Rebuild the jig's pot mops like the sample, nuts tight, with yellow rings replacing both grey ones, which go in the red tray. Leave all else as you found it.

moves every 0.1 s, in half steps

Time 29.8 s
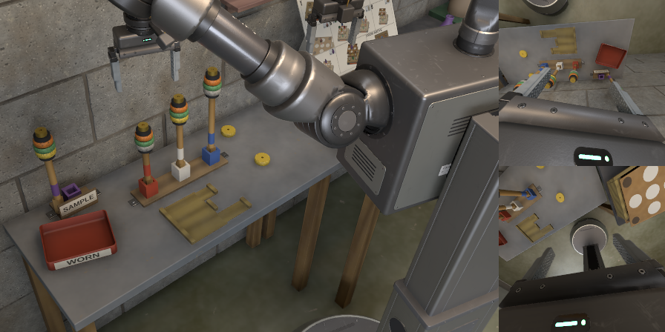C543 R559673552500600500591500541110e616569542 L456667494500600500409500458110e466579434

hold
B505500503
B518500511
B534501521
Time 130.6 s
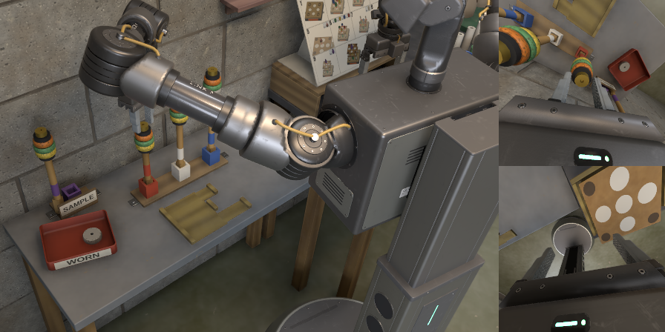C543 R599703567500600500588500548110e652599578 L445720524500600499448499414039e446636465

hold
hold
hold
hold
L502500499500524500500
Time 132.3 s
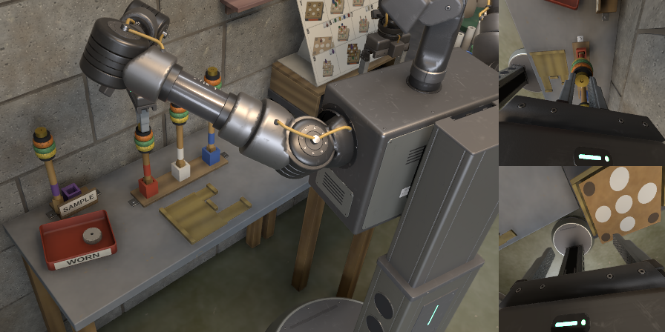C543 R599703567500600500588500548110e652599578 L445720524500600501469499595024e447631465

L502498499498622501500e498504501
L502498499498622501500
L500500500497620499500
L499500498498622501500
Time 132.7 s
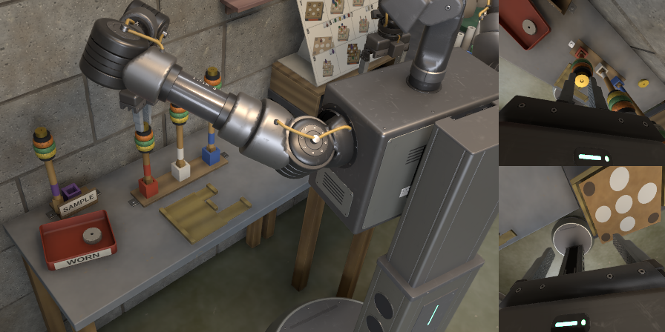C543 R598703567500600500588500548110e652599578 L446720524500600501550499587024e447632465

L499498498498620501500e501500502
L500498500498622501500
L500498500498624501500
L500498500500622500500e501500502
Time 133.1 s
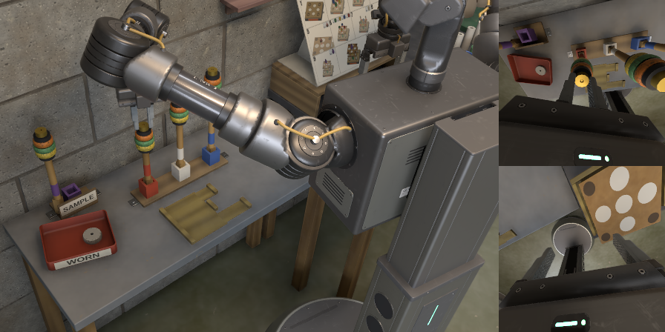C543 R598703567500600500588500548110e652599578 L446720524501600500598499521024e447631466

L499498498500622500500
L500498500500622500500
L500498500500622500500
L502498499500622500500e498502501
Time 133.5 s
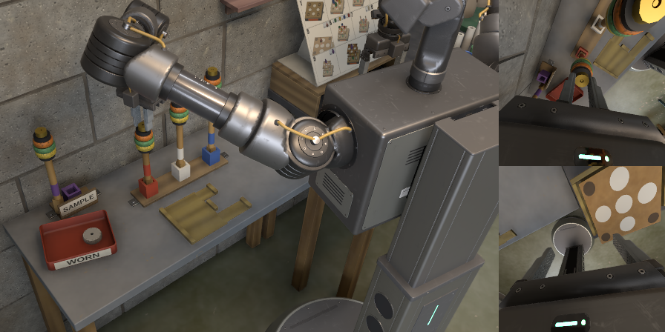C543 R599703567500600500588500548110e652599578 L446720524501600500581499441024e448631466

L502498499500622500500
L500500500500622500500
L500500500500620500500
L500498500500594500500
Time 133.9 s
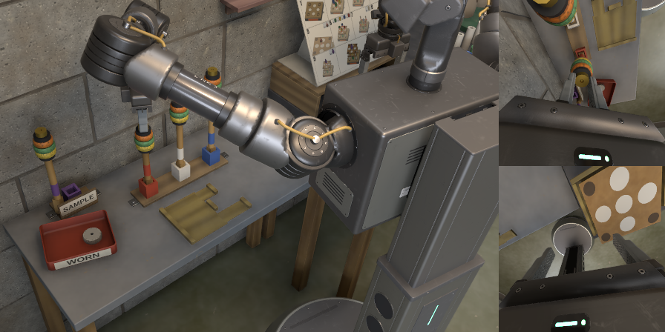C543 R599703567500600500588500548110e651599578 L446720524500600500511500401024e448630466

L502498499500552500500
L500498500500516500500
hold
hold
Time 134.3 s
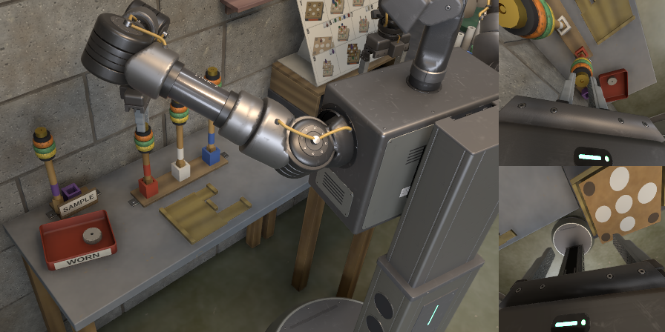C543 R599703567500600500588500548110e652599578 L445720524500600500488500401024e448630466

L502498499500500500515
hold
hold
hold
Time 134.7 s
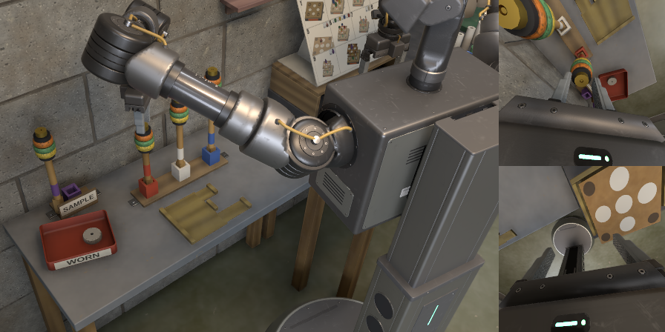C543 R599703567500600500588500548110e652599578 L446720524500600500488500401039e448630466

L500500500500492500500
L500500500500454500500
L500500500500410500500e497506499
L500500500500384500500
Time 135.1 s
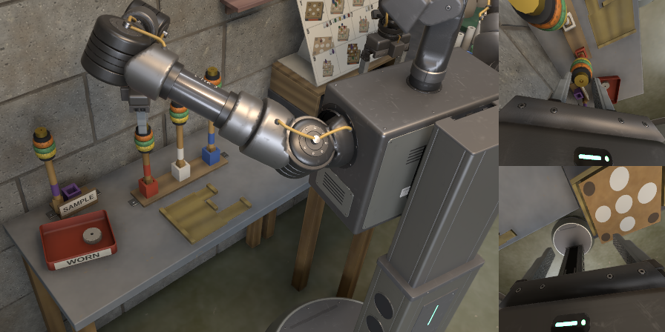C543 R599703567500600500588500548110e652599578 L446720524500600500518500402039e448631466

L500500500500380500500
L500500500501378502500
L500500500500380500500e497510497
L500500500500380500500
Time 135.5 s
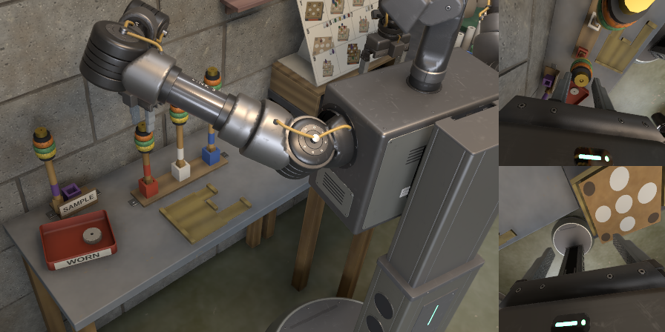C543 R599703567500600500588500548110e652599578 L446720524500600500585500447039e447633466

L500498500500380500500
L502500499501380502500
L502500499500378500500e494512496
L500500500500380500500
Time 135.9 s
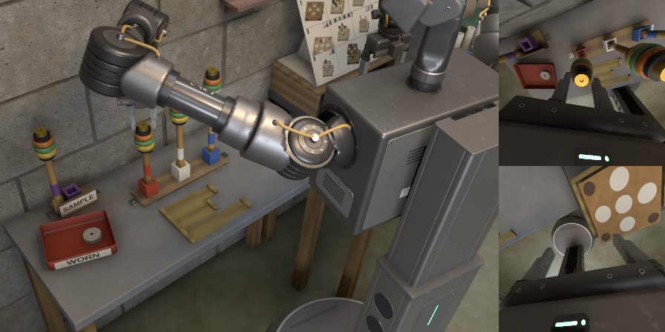C543 R599703567500600500588500548110e652599578 L446720524500600500596500528039e445636465

L500500500500380500500e500498500
L500500500500380500500e503494501
L501498502501380502500
L502500499500378500500e498506501
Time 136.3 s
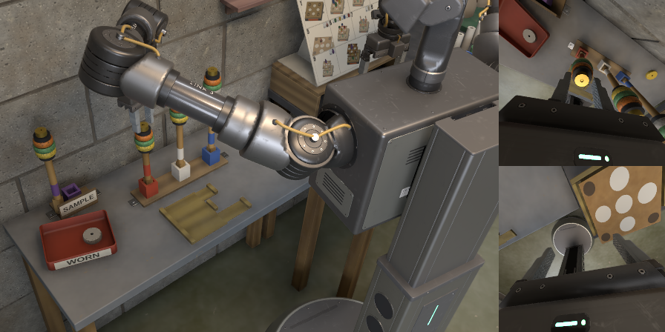C543 R599703567500600500588500548110e652599578 L446720524500600500544500590039e445636465

L502500499500380500500e500496496
L500500500502380499500e504490498
L500500500500380500500
L500500500500378500500
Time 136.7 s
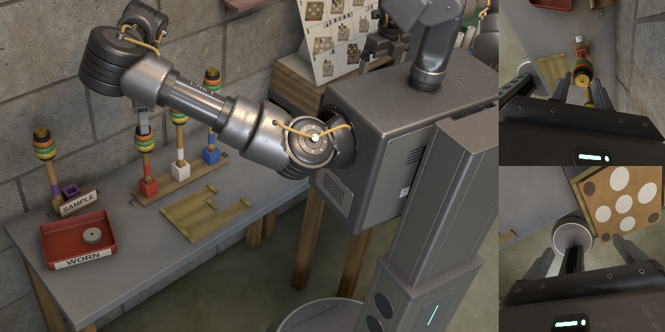C543 R599703567500600500588500548110e652599578 L446720524500600500463500593039e446636465

L500498500500380500500e500500500
L499500498500380500500e503492501
L500498500500378500500
L500500500500378500500e498506501
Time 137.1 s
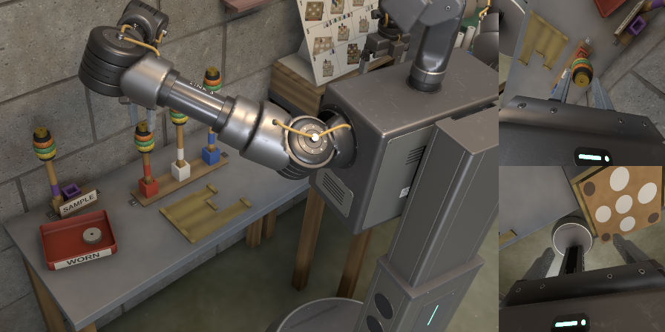C543 R599703567500600500588500548110e652599578 L446720524500600500406500535039e445636465

L500500500500378500500e498504501
L500500500500378500500e503492501
L500500500500380500500
L502500499500380500500e500502500
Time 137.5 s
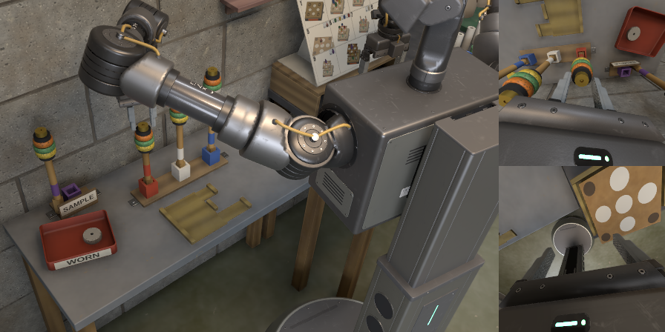C543 R599703567500600500588500548110e652599578 L445720524500600500412500453039e446636465

L502500499500388500500
L500500500501426502500
hold
L500500500500494500500
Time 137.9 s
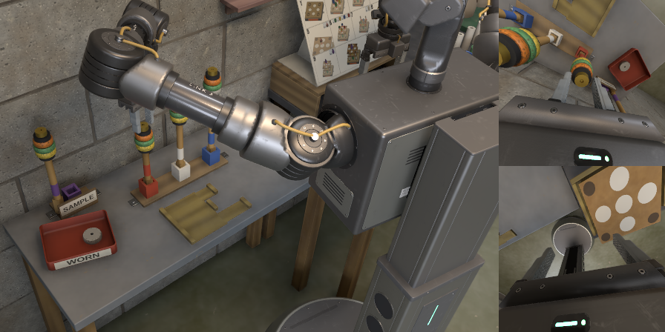C543 R599703567500600500588500548110e652599578 L446720524499600500448499415039e445637465

L500498500500500500461
hold
hold
hold
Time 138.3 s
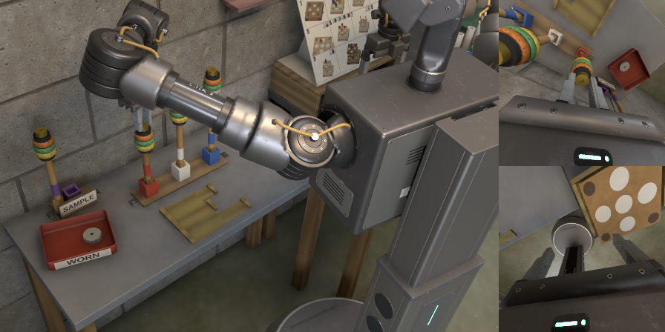C543 R599703567500600500588500548110e652599578 L446720524499600500448499414025e445637465

hold
hold
L500500500500508500500
L500500500500546500500
L500500500500590500500e504488498
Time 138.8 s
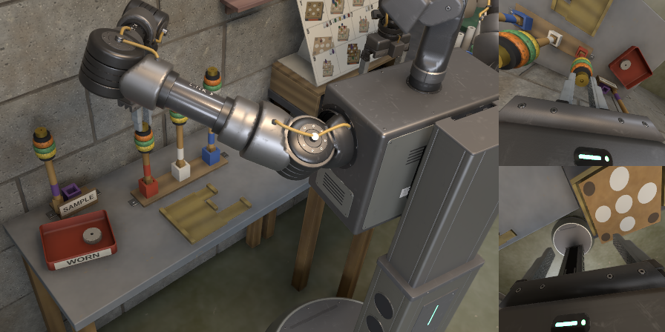C543 R599703567500600500588500548110e652599578 L446720524499600500439499421024e445637465

L502500499500616500500
L502500499500620500500
L500500500499620498500e505488502
L500500500499622498500
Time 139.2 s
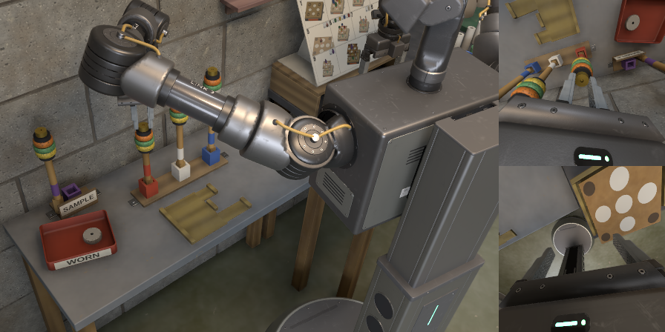C543 R599703567500600500588500548110e652599578 L446720524500600500401500490024e446634465

L500500500498622501500
L500500500500622500500e505486502
L500500500500624500500
L500500500500486500500
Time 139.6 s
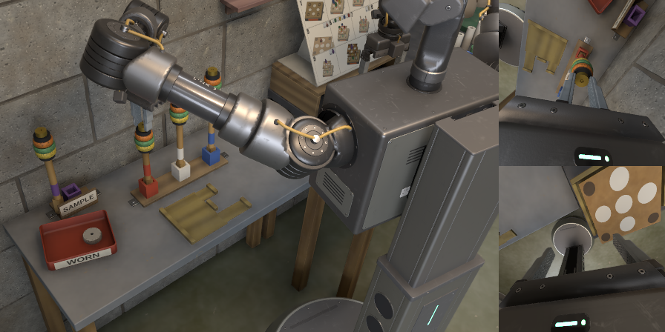C543 R599703567500600500588500548110e652599578 L445720524500600500424500565025e447632465

hold
hold
hold
hold
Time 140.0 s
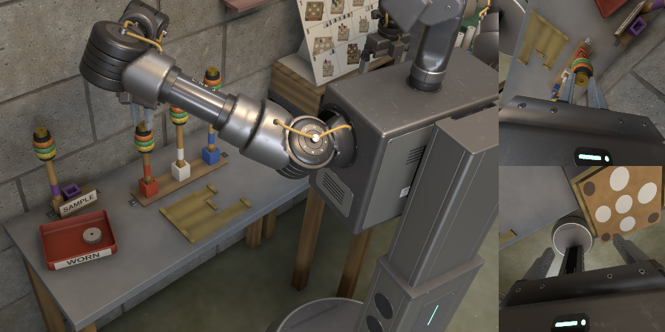C543 R599703567500600500588500548110e652599578 L446720524500600500410500543024e446633465

L500500500500500500522
hold
hold
hold
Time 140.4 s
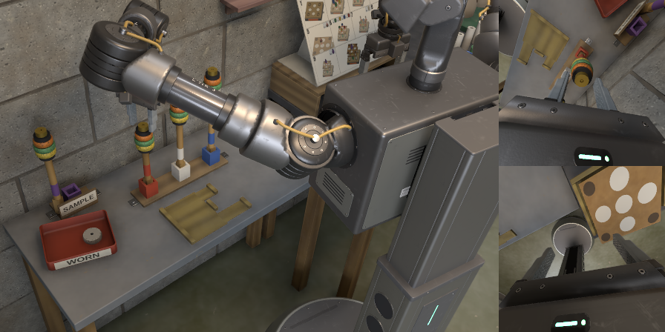C543 R599703567500600500588500548110e652599578 L445720524500600500410500543046e446633465

L502498499
L502490499500504500500
L500476500500510500500
L500454500500520500500
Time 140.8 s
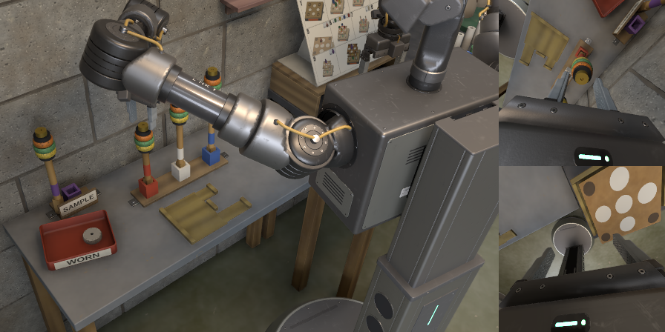C543 R599703567500600500588500548110e652599578 L445717524500600500412500547046e447632465

L500434500500530500500
L500418500500536500500
L503414501500538500500e527446497
L507418506500540500500e536434502
